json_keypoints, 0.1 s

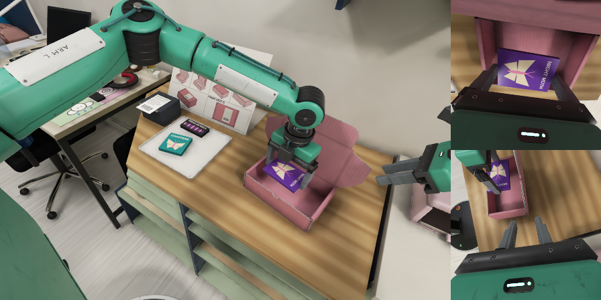R 691 -245 182, 2 63 -78, 100 -5 -2, 36. L 620 -46 100, -1 1 -100, -12 -99 -1, 104. Base. Camera 201 -178 575, 55 46 -70, 65 -76 1
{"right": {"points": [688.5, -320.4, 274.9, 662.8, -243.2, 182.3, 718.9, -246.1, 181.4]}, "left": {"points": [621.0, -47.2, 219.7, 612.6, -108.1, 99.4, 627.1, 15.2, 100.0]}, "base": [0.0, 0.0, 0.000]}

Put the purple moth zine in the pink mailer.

{"right": {"points": [688.5, -320.0, 275.1, 662.9, -243.0, 182.4, 719.0, -245.8, 181.5]}, "left": {"points": [621.4, -58.5, 219.7, 616.6, -115.3, 99.6, 625.1, -1.4, 99.7]}, "base": [-0.1, 0.1, 0.000]}
